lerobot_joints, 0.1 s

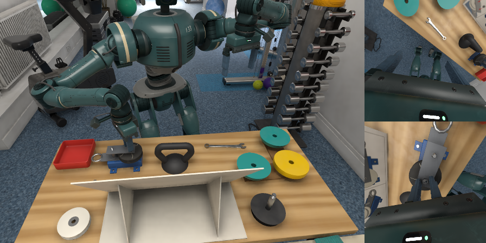R joints 33 69 -32 124 -103 101 128, 356 -321 87, 1 1 -100, -99 -11 -1, 21. L joints 110 31 -81 101 -68 106 -106, 404 103 311, 0 0 -100, 0 -100 0, 110. Torso joints 377. Base. Camera 935 -423 655, -68 38 -63, 49 87 0
{"right_j1.pos": 32.8, "right_j2.pos": 69.2, "right_j3.pos": -32.3, "right_j4.pos": 124.3, "right_j5.pos": -103.2, "right_j6.pos": 100.8, "right_j7.pos": 128.1, "right_grip.pos": 19, "left_j1.pos": 110.5, "left_j2.pos": 31.4, "left_j3.pos": -80.6, "left_j4.pos": 100.8, "left_j5.pos": -68.4, "left_j6.pos": 105.7, "left_j7.pos": -106.0, "left_grip.pos": 100, "t1.pos": 376.9, "forward.pos": 0.0, "left.pos": 0.0, "turn_left.pos": 0.0}

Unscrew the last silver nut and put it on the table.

{"right_j1.pos": 32.9, "right_j2.pos": 69.2, "right_j3.pos": -32.5, "right_j4.pos": 124.6, "right_j5.pos": -103.7, "right_j6.pos": 100.9, "right_j7.pos": 128.4, "right_grip.pos": 0, "left_j1.pos": 110.5, "left_j2.pos": 31.4, "left_j3.pos": -80.6, "left_j4.pos": 100.8, "left_j5.pos": -68.4, "left_j6.pos": 105.7, "left_j7.pos": -106.0, "left_grip.pos": 100, "t1.pos": 376.9, "forward.pos": -0.1, "left.pos": 0.1, "turn_left.pos": 0.0}
